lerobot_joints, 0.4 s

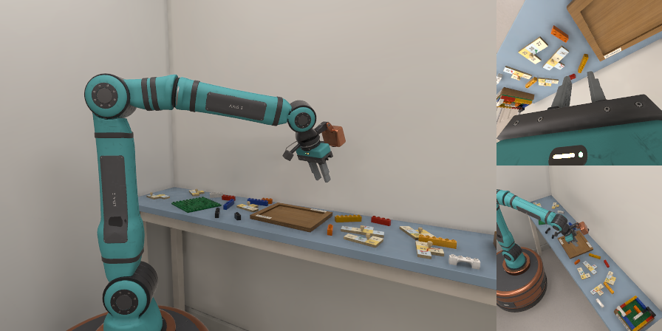R joints 62 -6 107 16 56 -36, 400 -521 181, 40 -25 -88, 53 85 0, 30. Camera -596 -708 373, 90 41 -15, 42 -91 0
{"j1.pos": 61.7, "j2.pos": -6.4, "j3.pos": 106.8, "j4.pos": 16.2, "j5.pos": 55.9, "j6.pos": -35.8, "grip.pos": 28}

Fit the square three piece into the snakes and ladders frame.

{"j1.pos": 63.0, "j2.pos": -5.1, "j3.pos": 113.7, "j4.pos": 18.9, "j5.pos": 33.0, "j6.pos": -28.1, "grip.pos": 28}
